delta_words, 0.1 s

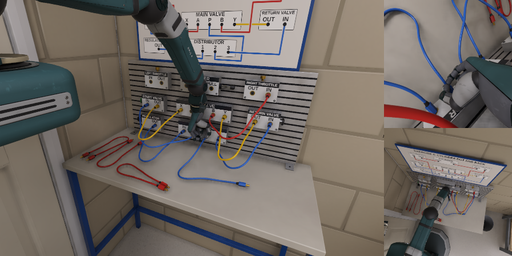R 72 398 805, 65 76 -2, -73 63 24, 0, tips 20 38 106, 20 54 108, 7 45 63. Camera 466, 1 39 92, 100 -2 0

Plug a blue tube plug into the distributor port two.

R right 2 up 3 away 6 tipaway 1t501520487i503481486m500500500
